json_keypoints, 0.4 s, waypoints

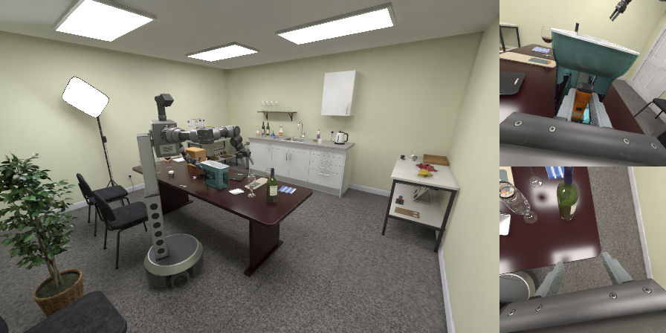R 578 -531 1191, 45 -8 -89, 43 -85 29, 70. L 467 363 923, 31 -93 -17, -95 -32 1, 27. Base. Camera -115 -1876 1634, 44 85 -29, 89 -46 -1
{"right": {"points": [524.6, -521.1, 1297.7, 558.6, -492.2, 1177.6, 597.5, -569.0, 1203.8]}, "left": {"points": [429.7, 474.9, 943.3, 444.8, 355.2, 923.0, 489.5, 370.3, 922.3]}, "base": [0.0, 0.0, 0.000]}

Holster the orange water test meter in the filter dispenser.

{"right": {"points": [524.6, -521.0, 1297.9, 558.5, -492.1, 1177.7, 597.5, -568.9, 1203.9]}, "left": {"points": [429.8, 474.4, 938.2, 436.1, 351.8, 917.8, 498.7, 373.0, 916.9]}, "base": [-0.1, 0.0, 0.000]}
